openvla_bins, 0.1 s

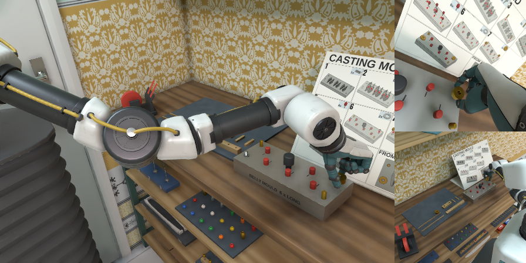R 316 101 697, 15 85 51, 88 -35 33, 8, tips 5 31 124, 24 65 126, 6 44 72, -10 40 66, -21 40 59. Base. Camera 522, -10 -87 -48

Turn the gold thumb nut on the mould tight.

128 128 128 128 128 128 0 130 128 128 127 128 128 128 128 128 128 128 128 128 128 128 128 128 128
